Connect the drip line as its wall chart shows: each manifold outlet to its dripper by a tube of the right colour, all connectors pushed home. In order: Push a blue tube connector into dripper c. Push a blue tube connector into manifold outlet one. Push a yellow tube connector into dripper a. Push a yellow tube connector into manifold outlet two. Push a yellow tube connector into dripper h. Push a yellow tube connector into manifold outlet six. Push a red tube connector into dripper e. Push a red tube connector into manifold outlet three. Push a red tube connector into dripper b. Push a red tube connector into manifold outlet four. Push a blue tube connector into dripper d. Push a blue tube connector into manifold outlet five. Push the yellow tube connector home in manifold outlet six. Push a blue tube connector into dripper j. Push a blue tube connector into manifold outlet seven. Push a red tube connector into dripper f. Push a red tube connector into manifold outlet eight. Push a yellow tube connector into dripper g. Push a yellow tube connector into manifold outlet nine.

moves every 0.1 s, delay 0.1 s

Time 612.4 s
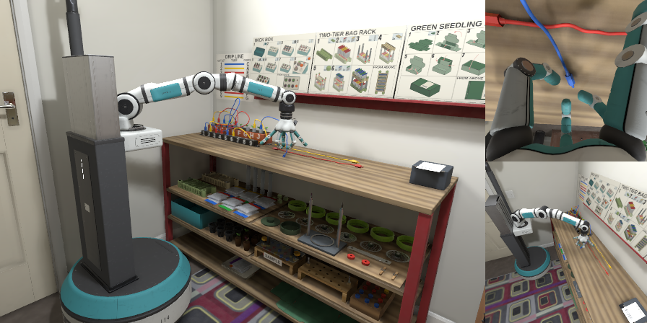C516 R554588630499600500496500400040t500472633i613463629m516523633r484523632l387464629e456510610

hold
hold
hold
R501504501
R502509504501501500500
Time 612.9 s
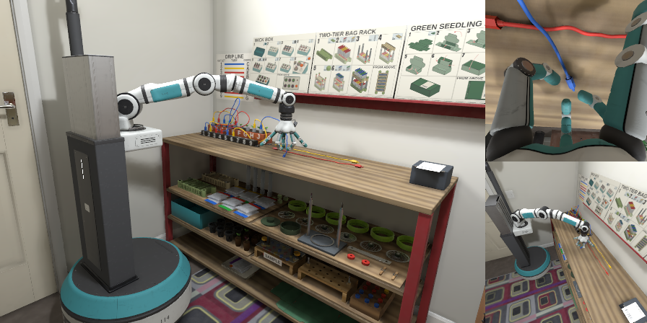C516 R554589630500600500496500400040t500472633i613463629m516523633r484523632l387464629e456511611

R503515507502501499500
R504518507502501499500
R503517504502501500500
R502515502
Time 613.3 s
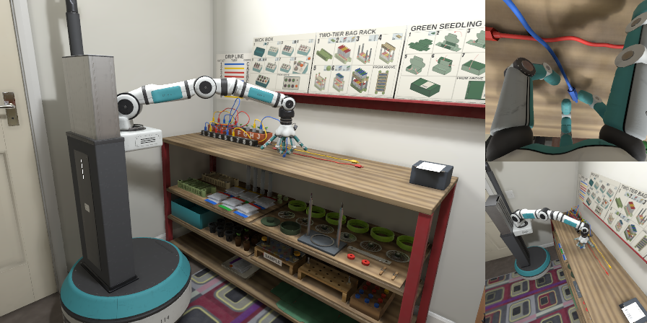C516 R555596634500600503495503400040t500472633i613463629m516523633r484523632l387464629e457515611

R501509500
R501505499
R501502499
hold
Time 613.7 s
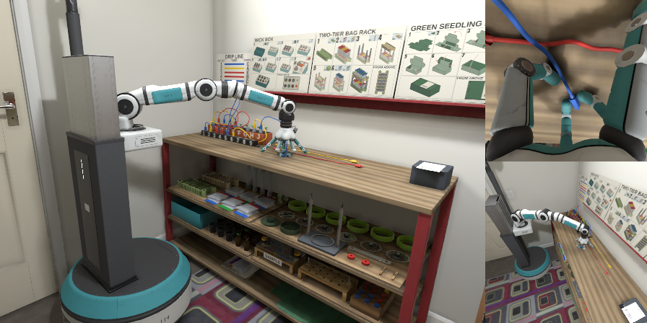C516 R555598634500600503495503400040t500472633i613463629m516523632r484523632l387464629e458517612

Rt500502500m500499501r500499501
Rt500505500m498496501r502496501
Rt500505500m497496500
Rt500505500m497496500r503496500
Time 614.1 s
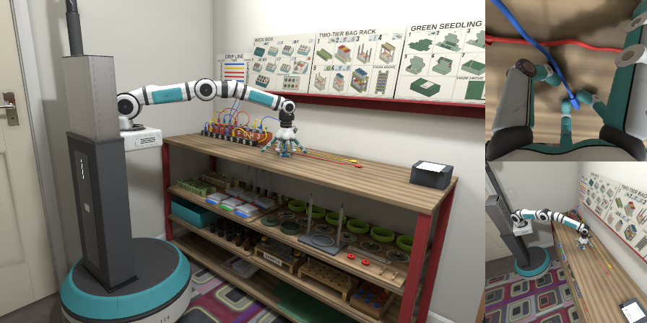C516 R555598634501600503495503400033t500476633i613463629m515520633r485520633l387464629e458517612

Rt500504500m500501500r503496500
Rt500504500m500501500r504496500
Rt500501499i499501501m498498499r502499499
Rt500504497i497501503m495494497r504497497l503500502
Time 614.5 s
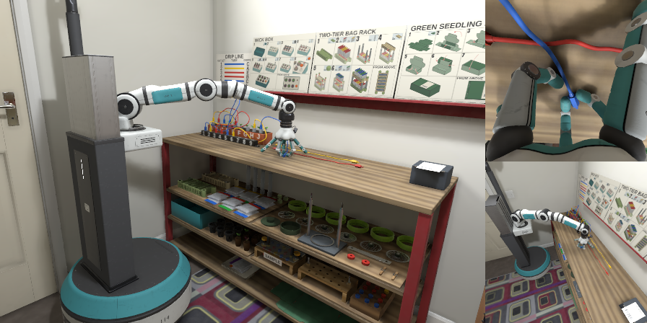C516 R555598634500600503495503400028t500481633i613463629m515519633r487517633l387464629e458517612

Rt500507494i494502505m493492495r505494495l506501505
Rt500508494i494502505m492492494r506493494l506502505
Rt500506497i494502505m493494496r506495496l506502505
Rt500503500i494502505l506502505
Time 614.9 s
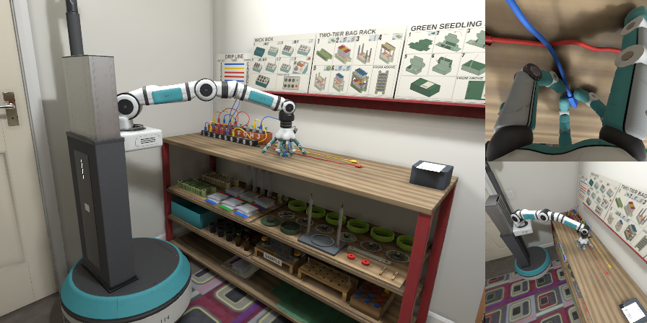C516 R555598634500600503495503400017t500487627i607465634m514514631r487512630l392465634e458517612

Rt500501501i494502505m494497498r506499499l506502505
Rt500493505i504499497m497501502r501503503l496499496
R501502498t500492505i505498495m497502501r501504503
Rt500492505i507498494m496501501r502504503l494498495
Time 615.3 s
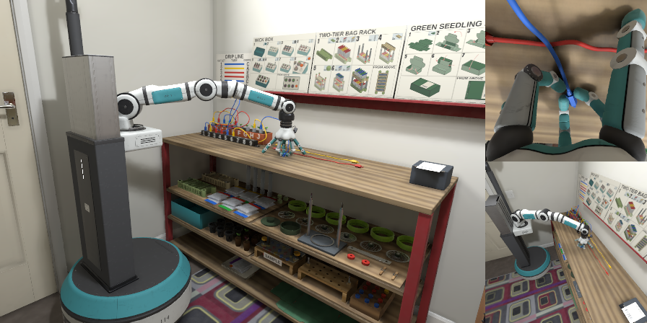C516 R555598634501600503495503400021t500483632i608465633m514514633r486512632l392465633e458517612

Rt500495503r503504502l495498495
R500499498m495502500r504504501l497499498
R500496498m494502500
R501488499m494502499r505504500
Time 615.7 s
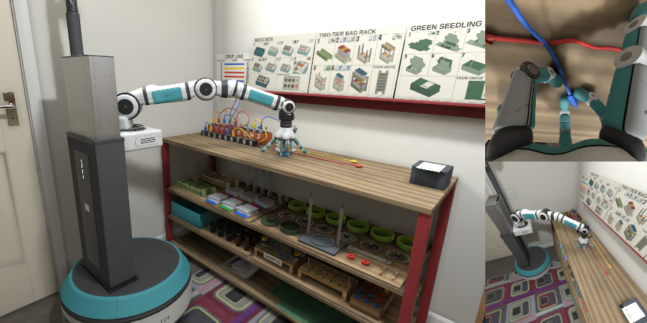C516 R555597634500600503495503400026t500479634i612464630m513516634r486515634l388464630e457515611

R502480500t500501499m494500498r506502499
R501475500m493500497r507502498
R501475499t500502499m493499497r507501498
R501480499t500502499m493498496r507500497
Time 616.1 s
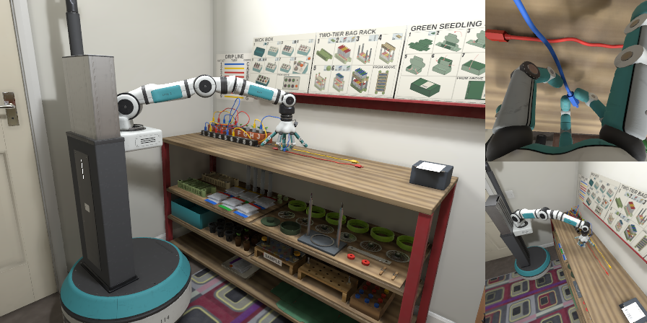C516 R555587634501600503495503400027t500479634i613464629m513517635r487517635l387463629e456512611

R501487499t500502499m492498496r508499497
R501494499500500500500m492497496
Rm492497496r508498496
Rt500502498m491497495r509498495
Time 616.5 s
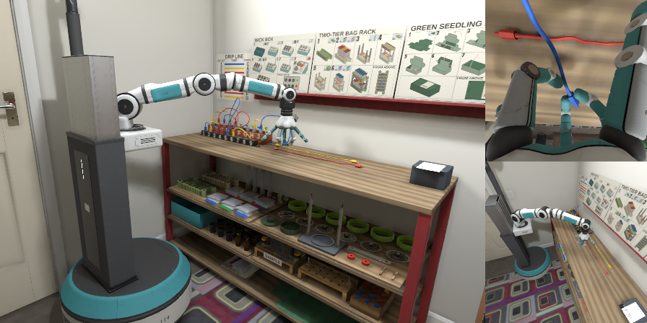C516 R555583634501600503495503400026t500480634i613464629m513517634r487517635l387463629e456511611

hold
Rt500502498m491496495r510498495
Rt500502499r510497495
Rm490496495
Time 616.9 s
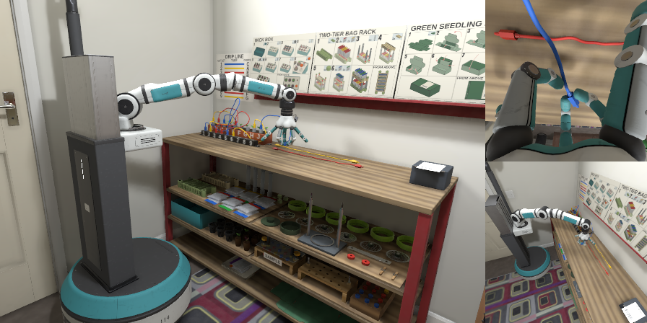C516 R555583634501600503495503400024t500481632i613464629m513516633r487517634l387463629e456511611

R502501500r510497495
Rr511497495
Rm489496494r511497494
hold
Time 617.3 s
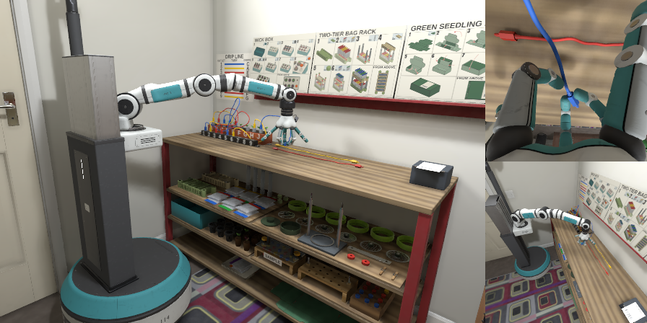C516 R555583634501600503495503400024t500481632i613464629m513516633r487516634l387463629e456511611

Rr511497494
R500500499501500500500r512497494
R497497502504499499500t500502500m488496495
R494493506509499498500r512497493
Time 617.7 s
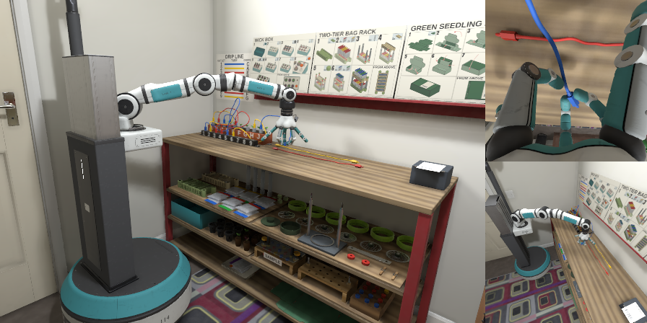C516 R554583635501600506495506400023t500481633i613464629m512515633r487516633l387463629e455508611

R488487512515499496500
R484483516519499495500m488497494r513496493
R479481520520500493500
R476482523520501491500m487497494r513496492
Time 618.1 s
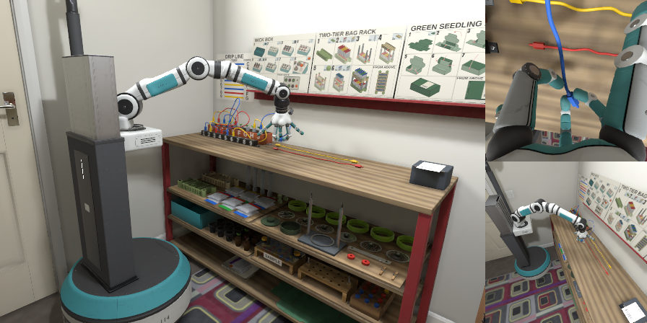C516 R548576643510595530498530405022t500482633i613464629m512515633r487515633l387463629e447488607

R472482526520503490500t500501499
R468482530520506490500r514496492
R464483535518507490500m487497494
R461485538516508490500
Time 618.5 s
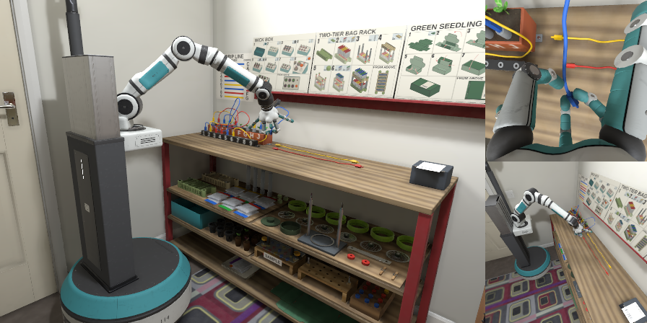C516 R535567658528580553499556417022t500482633i613464629m512515633r487515633l387463629e431469606

R459489538514508491500t500501499m486497494
R459492538512507494500t500501498r515496491
R460494539511505497500
R461497541512504498500
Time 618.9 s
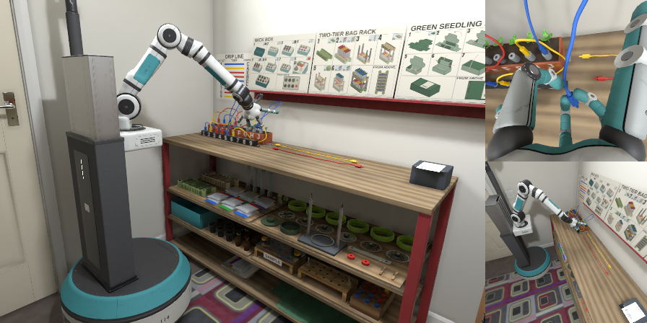C516 R518562676542566563497570429022t500482632i613464629m512515633r488515633l387463629e416460610

R462500542513503499500
R465505542514502500500t500501500r516497491
R470508541515501501500m485498493
R477514539516502500500r516496490
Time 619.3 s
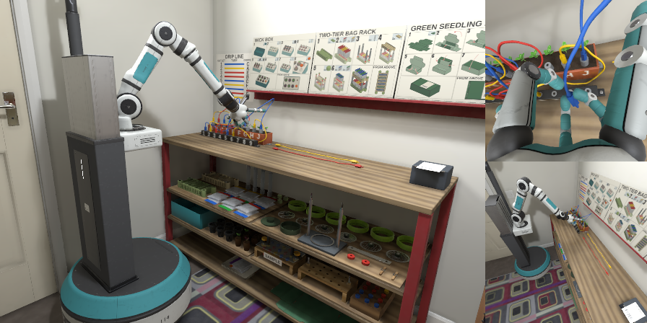C516 R503563696545552573495583444022t500482632i613464629m512515633r488515633l387463629e413459616

R483519537515504499500
R491522530512505498500t500501500
R499521522509505498500m485498494r517497490
R503516512506503499500
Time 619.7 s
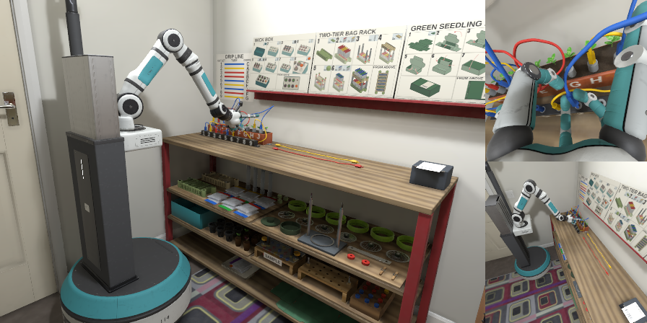C516 R499571710552537577494591460022t500482632i613464629m512515632r488515633l387463629e419466626

R503510505
R502504501
Rm484498494
Rr518496489
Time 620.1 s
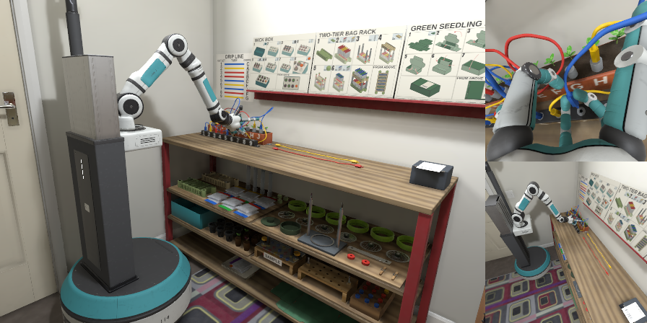C516 R500574712552535578494592462022t500482633i613464629m512515632r488515633l387463629e421468628

Rm484499494
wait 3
R500500498
Rr519496489
Rt500501500m483499494
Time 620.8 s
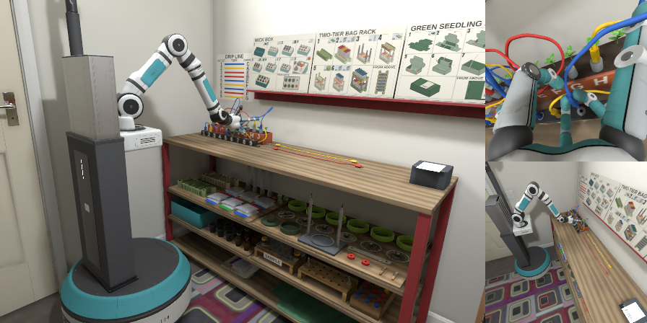C516 R500574711552535578494592462022t500482633i613464629m512515633r488515633l387463629e421468628

Rt500501500
Rt500500499m483499493r519496488
R501502499t500500499
R501506498502501502500
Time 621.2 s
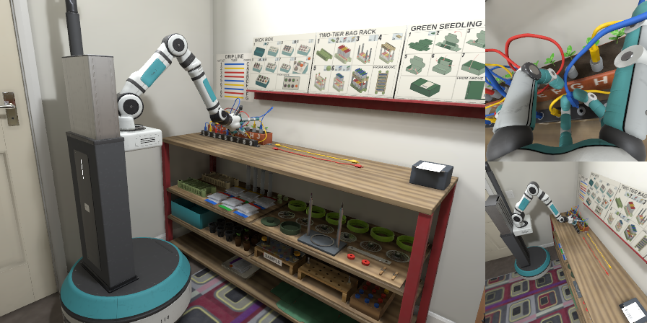C516 R500574711552535578494592462022t500481632i613464629m512515633r488515633l387463629e421468628

R501510497503502505500
R502512496503503505500t500500501
R502510497503502504500r520496488
R501508498
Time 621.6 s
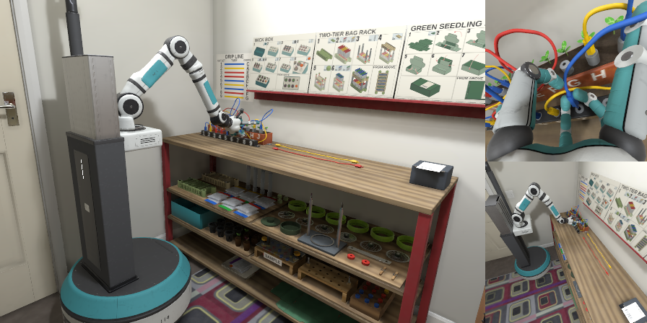C516 R500578711552535578487593466022t500481633i613464629m512515633r488515633l387463629e423471630

R500506498m482500493
R500504498
R500504499
Rr520497488
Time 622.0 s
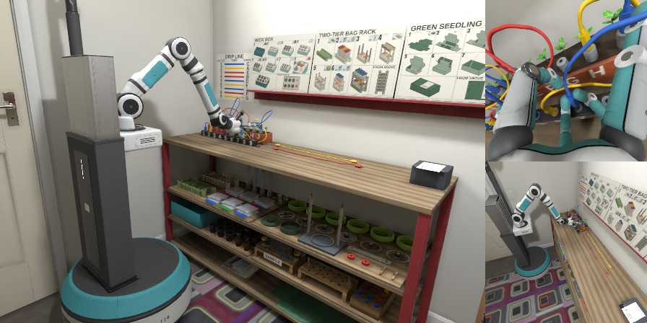C516 R500580711552535578486593467021t500481633i613464629m512515633r489514632l387463629e424472630

Rr520498488
Rt500501499
hold
Rm481500492
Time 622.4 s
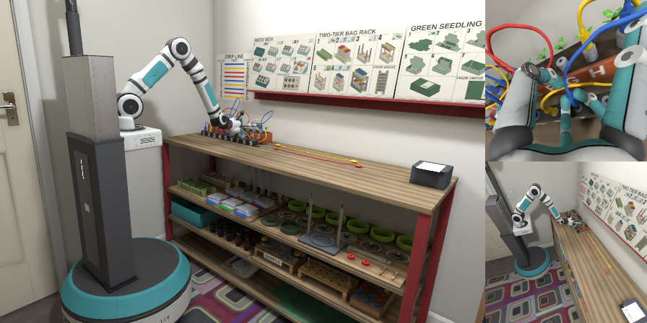C516 R500580711552536578486593467021t500481633i613464629m512515633r489514632l387463629e424472630

R500503498499500500500r520499488
R499503498496500502500
R498504497494500503500
R497503496493499504500
R496503496492499505500t500501500r520500489
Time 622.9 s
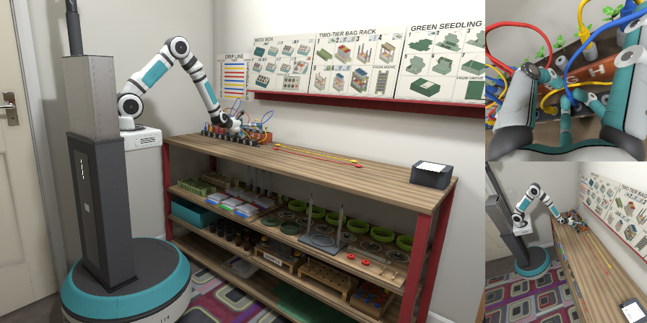C516 R500580710551542575483591461021t500481632i613464629m512515633r489514632l387463629e422470629

R497504496491500505500t500501500m480501492
R497504496491500504500
R497504496491499504500
R497505496492499505500m480502493r520501490
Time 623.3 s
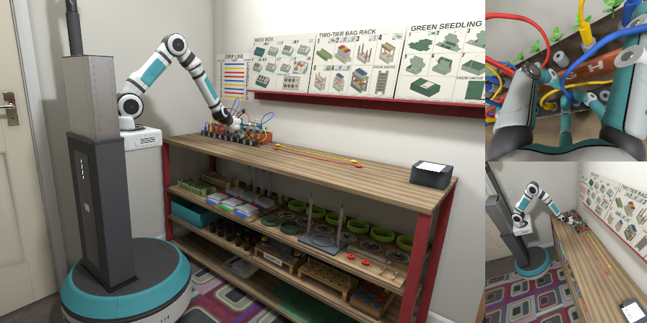C516 R499581710547554570478584450020t500482632i613464629m512514632r489514631l387463629e419467628

R497505496492500505500
R497505496492500504500r520502491
R498505498t500499501
R498506499498500501500t500499500m479502493r520503492
